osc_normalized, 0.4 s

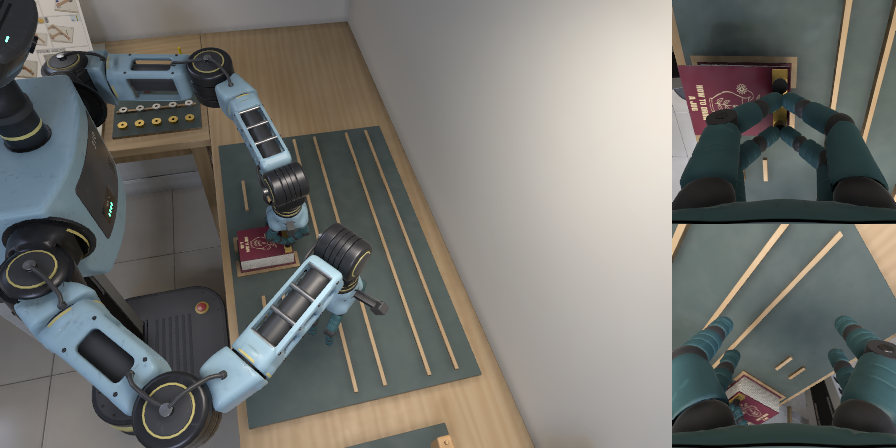R 501 -282 932, 0 0 -100, -71 -70 0, 93, tips 19 -55 131, 19 55 131, -19 55 131, -19 -55 131. L 444 -54 890, 0 19 -98, 100 0 0, 0, tips 19 5 130, 19 -8 130, -19 -12 128, -19 4 128. Base. Camera 384 -607 1711, 17 55 -82, 97 -23 5

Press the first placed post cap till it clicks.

[0.006, -0.002, -0.004, 0.000, 0.000, 0.000, -0.66, 0.000, 0.000, 0.000, 0.000, 0.000, 0.000, 0.000, 0.000, 0.000, 0.000, 0.000, 0.000, 0.006, 0.005, 0.209, 0.000, 0.000, 0.000, 0.19, 0.000, 0.211, 0.019, 0.000, -0.214, 0.017, 0.000, -0.173, 0.009, 0.000, 0.217, 0.016, 0.000, 0.000, 0.000]
